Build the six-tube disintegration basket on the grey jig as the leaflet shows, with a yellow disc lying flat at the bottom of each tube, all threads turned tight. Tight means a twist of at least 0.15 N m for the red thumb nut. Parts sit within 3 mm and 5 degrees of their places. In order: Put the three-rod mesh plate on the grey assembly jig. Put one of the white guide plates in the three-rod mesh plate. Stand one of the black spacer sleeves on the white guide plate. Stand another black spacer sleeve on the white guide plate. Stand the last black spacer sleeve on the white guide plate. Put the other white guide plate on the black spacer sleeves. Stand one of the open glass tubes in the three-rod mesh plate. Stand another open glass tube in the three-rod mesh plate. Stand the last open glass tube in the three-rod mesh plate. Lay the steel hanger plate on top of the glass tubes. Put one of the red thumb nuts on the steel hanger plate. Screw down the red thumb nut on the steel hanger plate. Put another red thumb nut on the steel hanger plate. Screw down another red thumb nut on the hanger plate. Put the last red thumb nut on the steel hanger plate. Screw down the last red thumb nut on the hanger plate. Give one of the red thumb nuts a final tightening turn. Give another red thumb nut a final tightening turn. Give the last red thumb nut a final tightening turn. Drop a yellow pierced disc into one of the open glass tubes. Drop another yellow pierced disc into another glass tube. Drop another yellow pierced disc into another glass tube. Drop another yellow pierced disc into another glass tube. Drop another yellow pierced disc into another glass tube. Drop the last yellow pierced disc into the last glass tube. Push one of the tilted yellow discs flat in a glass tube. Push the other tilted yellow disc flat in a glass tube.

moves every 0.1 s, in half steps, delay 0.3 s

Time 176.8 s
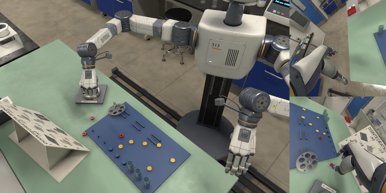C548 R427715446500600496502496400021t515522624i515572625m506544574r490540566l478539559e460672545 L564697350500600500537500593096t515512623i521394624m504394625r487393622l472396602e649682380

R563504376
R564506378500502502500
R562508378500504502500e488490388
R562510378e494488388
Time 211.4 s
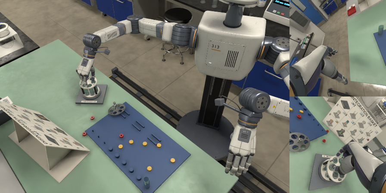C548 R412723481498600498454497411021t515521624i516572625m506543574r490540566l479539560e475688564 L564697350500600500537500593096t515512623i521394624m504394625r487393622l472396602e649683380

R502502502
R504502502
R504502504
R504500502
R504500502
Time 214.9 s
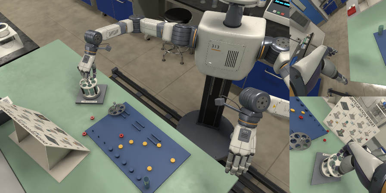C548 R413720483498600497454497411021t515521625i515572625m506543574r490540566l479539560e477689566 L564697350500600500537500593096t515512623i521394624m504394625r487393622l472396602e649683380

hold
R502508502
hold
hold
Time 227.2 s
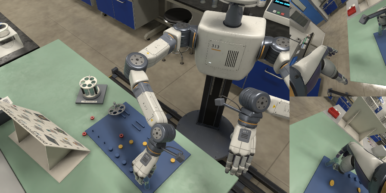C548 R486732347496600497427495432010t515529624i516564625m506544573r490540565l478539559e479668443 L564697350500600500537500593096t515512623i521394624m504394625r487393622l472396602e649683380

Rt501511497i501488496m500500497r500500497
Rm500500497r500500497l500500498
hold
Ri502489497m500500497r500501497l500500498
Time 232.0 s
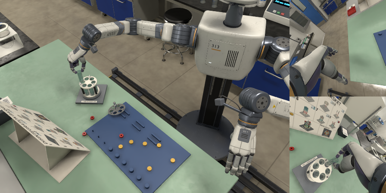C548 R399707487493600498408493461009t516530624i516564625m507545563r490543556l478542551e472689560 L564697350500600500537500593096t515512623i521394624m504394625r487393622l472396602e649683380

hold
hold
hold
hold
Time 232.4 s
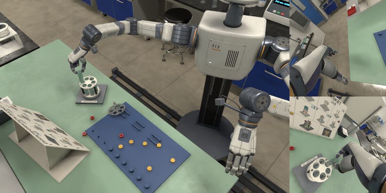C548 R399708487493600498408493461009t516530624i516564625m507545563r490543556l478542551e472689560 L564697350500600500537500593096t515512623i521394624m504394625r487393622l472396602e649683380

hold
R500494500
R500490500
hold
R500496500
hold
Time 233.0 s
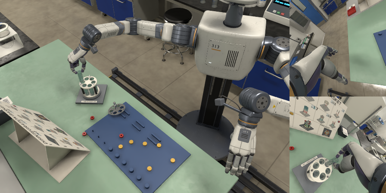C548 R399707487493600498408493461009t516530624i516564625m507545563r490543556l478542551e472689560 L564697350500600500537500593096t515512623i521394624m504394625r487393622l472396602e649683380

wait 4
R500502500
R500506500
R500508500
R500510500
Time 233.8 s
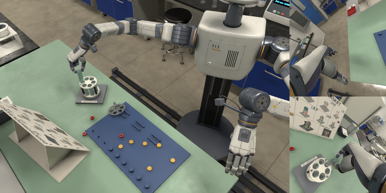C548 R399706487493600498408493461009t516530624i516564625m507545563r490543556l478542551e472689560 L564697350500600500537500593096t515512623i521394624m504394625r487393622l472396602e649683380

R500510500500500502500
R500510500
R500498500500500500500
hold
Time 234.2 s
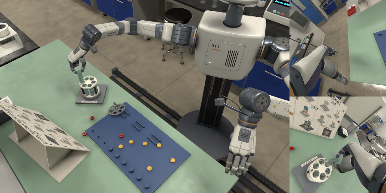C548 R399708487493600498408493461009t516530624i516564625m507545563r490543556l478542551e472689560 L564697350500600500537500593096t515512623i521394624m504394625r487393622l472396602e649683380

hold
hold
hold
hold
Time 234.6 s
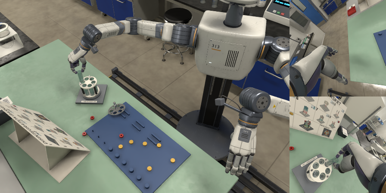C548 R399707487492600498408492461009t516530624i516564625m507545563r490543556l478542551e472689560 L564697350500600500537500593096t515512623i521394624m504394625r487393622l472396602e649683380

R500496500
R500490500
hold
hold
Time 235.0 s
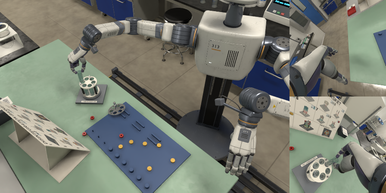C548 R399707487492600498408492461009t516530624i516564625m507545563r490543556l478542551e472689560 L564697350500600500537500593096t515512623i521394624m504394625r487393622l472396602e649683380

hold
hold
hold
R498500498
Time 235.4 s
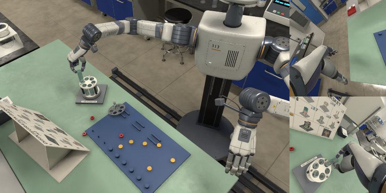C548 R399706487492600498408492461009t516530624i516564625m507545563r490543556l478542551e472688560 L564697350500600500537500593096t515512623i521394624m504394625r487393622l472396602e649683380

R498502498502500500500
R498506498
R500510500
R500510500
R500510500
R500500500
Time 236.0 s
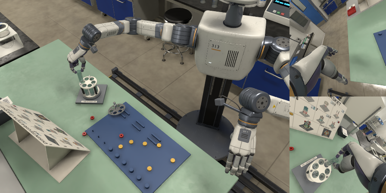C548 R399707487492600499408493461009t516530624i516564625m507545563r490543556l478542551e471688560 L564697350500600500537500593096t515512623i521394624m504394625r487393622l472396602e649683380

hold
hold
hold
hold
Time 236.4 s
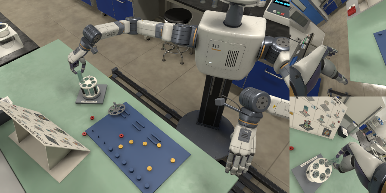C548 R399708487492600499408492461009t516530624i516564625m507545563r490543556l478542551e472688560 L564697350500600500537500593096t515512623i521394624m504394625r487393622l472396602e649683380

R500500500
hold
R500494500
R500490500
hold
R500496500
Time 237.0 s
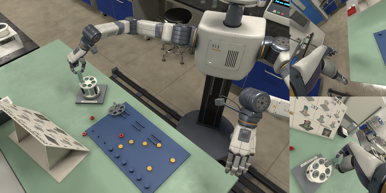C548 R399707487492600499408493461009t516530624i516564625m507545563r490543556l478542551e472688560 L564697350500600500537500593096t515512623i521394624m504394625r487393622l472396602e649683380

hold
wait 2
R504500502498500500500
R504502504
R502506504
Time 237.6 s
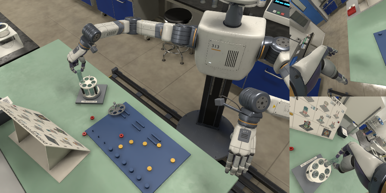C548 R399706487492600499408493461009t516530624i516564625m507545563r490543556l478542551e471688560 L564697350500600500537500593096t515512623i521394624m504394625r487393622l472396602e649683380

R500510500
R500512500
R500510500
R500510500
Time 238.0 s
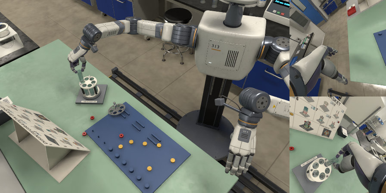C548 R399707487492600498408492461009t516530624i516564625m507545563r490543556l478542551e472688561 L564697350500600500537500593096t515512623i521394624m504394625r487393622l472396602e649683380

R500500500
hold
hold
hold
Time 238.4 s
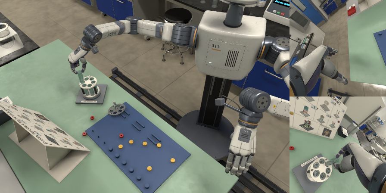C548 R399708487492600498408492461009t516530624i516564625m507545563r490543556l478542551e472688561 L564697350500600500537500593096t515512623i521394624m504394625r487393622l472396602e649683380

hold
R500500500
R500498500
R500492500
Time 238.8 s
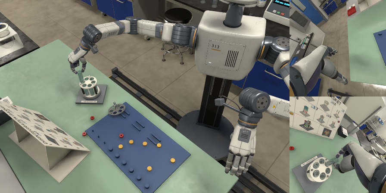C548 R399708487492600498408492461009t516530624i516564625m507545563r490543556l478542551e472688561 L564697350500600500537500593096t515512623i521394624m504394625r487393622l472396602e649683380

R500488500
hold
hold
hold
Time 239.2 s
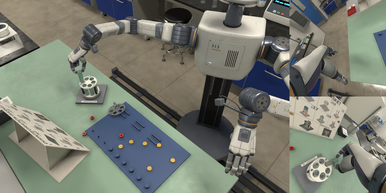C548 R399706487492600498408492461009t516530624i516564625m507545563r490543556l478542551e472688561 L564697350500600500537500593096t515512623i521394624m504394625r487393622l472396602e649683380

hold
R500500498
R500500496502500498500
R498502496
R498506498
R500508500
R500508500
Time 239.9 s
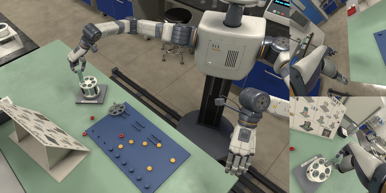C548 R399706487493600499408493461009t516530624i516564625m507545563r490543556l478542551e472687560 L564697350500600500537500593096t515512623i521394624m504394625r487393622l472396602e649683380

R500508500
R500508500
R500500500
hold
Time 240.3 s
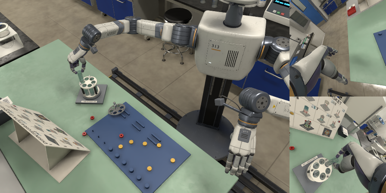C548 R399707487493600499408494461009t516530624i516564625m507545563r490543556l478542551e472687560 L564697350500600500537500593096t515512623i521394624m504394625r487393622l472396602e649683380

hold
hold
hold
hold
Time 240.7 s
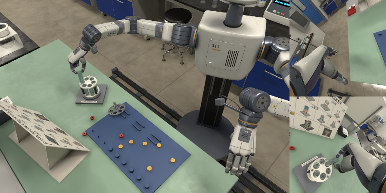C548 R399708487493600499408493461009t516530624i516564625m507545563r490543556l478542551e472687560 L564697350500600500537500593096t515512623i521394624m504394625r487393622l472396602e649683380

R500494500
R500490500
R500490500
hold
hold
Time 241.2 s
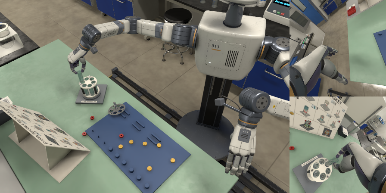C548 R399707487493600499408494461009t516530624i516564625m507545563r490543556l478542551e472687560 L564697350500600500537500593096t515512623i521394624m504394625r487393622l472396602e649683380

hold
R500500502
R498500504498500502500
R498502506t500511497
R500506504
R500510502
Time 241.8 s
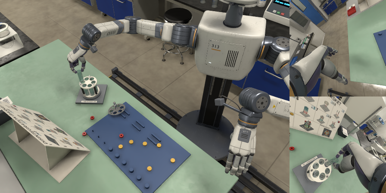C548 R399706487493600499408493461009t516530624i516564625m507545563r490543556l478542551e472687560 L564697350500600500537500593096t515512623i521394624m504394625r487393622l472396602e649683380

R500512500
R500510500
R500500500
hold
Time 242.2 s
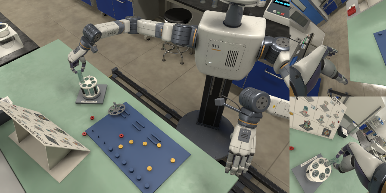C548 R399707488492600498408492461009t515530624i516564625m507545563r490543556l478542551e472687561 L564697350500600500537500593096t515512623i521394624m504394625r487393622l472396602e649683380

hold
hold
hold
hold
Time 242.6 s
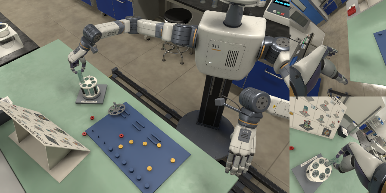C548 R399708488492600498408492461009t515530624i516564625m507545563r490543556l478542551e472687561 L564697350500600500537500593096t515512623i521394624m504394625r487393622l472396602e649683380

R500500500
R500494500
R500490500
R500490500
hold
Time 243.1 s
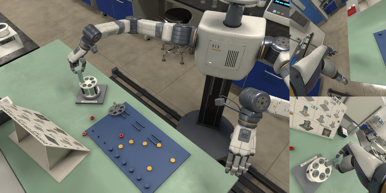C548 R399708488492600498408492461009t515530624i516564625m507545563r490543556l478542551e472687561 L564697350500600500537500593096t515512623i521394624m504394625r487393622l472396602e649683380

hold
hold
R502500498
hold
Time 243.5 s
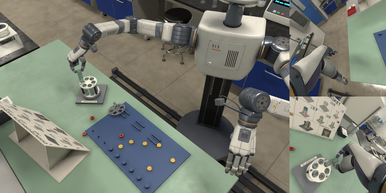C548 R399706488492600498408492461009t515530624i516564625m507545563r490543556l478542551e472687561 L564697350500600500537500593096t515512623i521394624m504394625r487393622l472396602e649683380

R504502496
R502504498
R502508498t502512497
R500508500
R500508500
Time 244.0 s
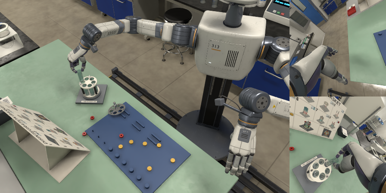C548 R399706487492600498408492461009t515530624i516564625m507545563r490543556l478542551e472687561 L564697350500600500537500593096t515512623i521394624m504394625r487393622l472396602e649683380

R500508500
R500508500
R500500500
hold
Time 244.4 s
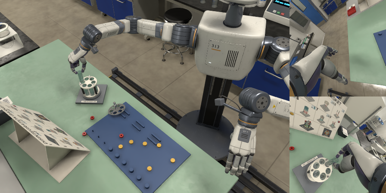C548 R399708487492600498408492461009t516530624i516564625m507545563r490543556l478542551e472687561 L564697350500600500537500593096t515512623i521394624m504394625r487393622l472396602e649683380

hold
hold
R500500500
hold
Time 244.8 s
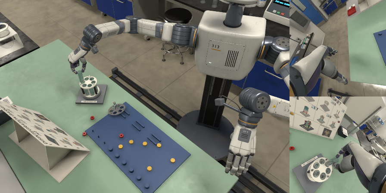C548 R399708487492600498408492461009t516530624i516564625m507545563r490543556l478542551e472687561 L564697350500600500537500593096t515512623i521394624m504394625r487393622l472396602e649683380

R500498500
R500492500
R500490500
R500492500
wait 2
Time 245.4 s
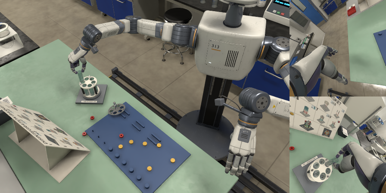C548 R399707487493600498408492461009t516530624i516564625m507545563r490543556l478542551e472687561 L564697350500600500537500593096t515512623i521394624m504394625r487393622l472396602e649683380

hold
R498500500502500500500
R496500500
R494502502
R496504502
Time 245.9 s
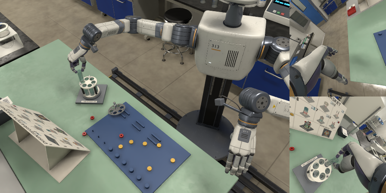C548 R399706487492600498408492461009t516530624i516564625m507545563r490543556l478542551e472687561 L564697350500600500537500593096t515512623i521394624m504394625r487393622l472396602e649683380

R498506500
R500508500
R500508500
R500508500
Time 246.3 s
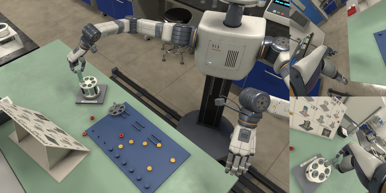C548 R399707487493600499408493461009t516530624i516564625m507545563r490543556l478542551e472686561 L564697350500600500537500593096t515512623i521394624m504394625r487393622l472396602e649683380

R500508500
R500500500
hold
hold
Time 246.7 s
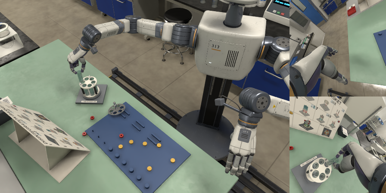C548 R399708487492600499408493461009t516530624i516564625m507545563r490543556l478542551e472686561 L564697350500600500537500593096t515512623i521394624m504394625r487393622l472396602e649683380

hold
hold
hold
R500494500
R500490500
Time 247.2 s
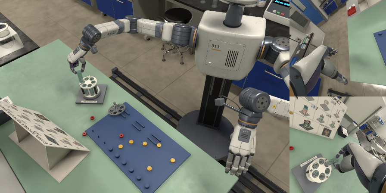C548 R399708487492600499408493461009t516530624i516564625m507545563r490543556l478542551e472686561 L564697350500600500537500593096t515512623i521394624m504394625r487393622l472396602e649683380

R500490500
hold
hold
hold
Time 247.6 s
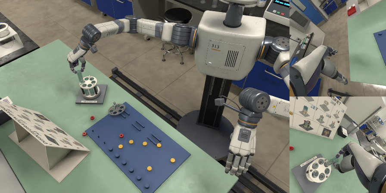C548 R399706487492600499408493461009t516530624i516564625m507545563r490543556l478542551e472686561 L564697350500600500537500593096t515512623i521394624m504394625r487393622l472396602e649683380

R500474500
R502452498
R507444486
R517460469
R534488441
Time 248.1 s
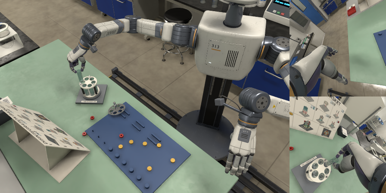C548 R399705487493600499408493461009t516530624i516564625m507545563r490543556l478542551e471686561 L564697350500600500537500593096t515512623i521394624m504394625r487393622l472396602e649683380

R551514412
R562538392e473484465
R568548383
R568556385
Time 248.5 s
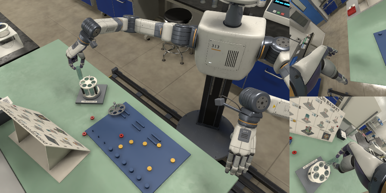C548 R403697480492600499408493461009t516530624i516564625m507545563r490543556l478542551e467682556 L564697350500600500537500593096t515512623i521394624m504394625r487393622l472396602e649683380

R566560388
R564566390
R562570394
R558574402
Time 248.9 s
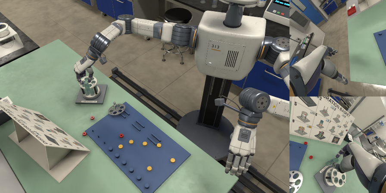C548 R414705460492600499408493461009t516530624i516564625m507545563r490543556l478542551e462678549 L564697350500600500537500593096t515512623i521394624m504394625r487393622l472396602e649683380

R549572416498500500500
R532564447
R515552475
R504530494
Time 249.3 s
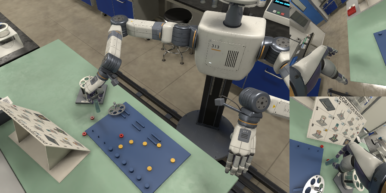C548 R427719440492600500408493461009t516530624i516564625m507545563r490543556l478542551e455672533 L564697350500600500537500593096t515512623i521394624m504394625r487393622l472396602e649683380

hold
R500500500
hold
hold
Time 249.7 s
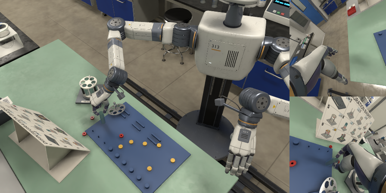C548 R431729432492600499408492462009t516530624i516564625m507545563r490543556l478542551e453672526 L564697350500600500537500593096t515512623i521394624m504394625r487393622l472396602e649683380

R500500500
R500504500500500498500
R500506500
R500506500502500498500
R500506500502500498500
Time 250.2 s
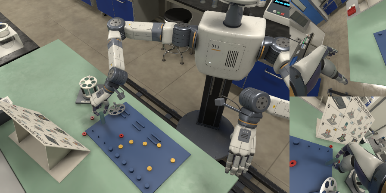C548 R431729432492600499408492462009t516530624i516564625m507545563r490543556l478542551e453672526 L564697350500600500537500593096t515512623i521394624m504394625r487393622l472396602e649683380

R500506500
R500508500500500496500t500512497
R500506500
R500506500
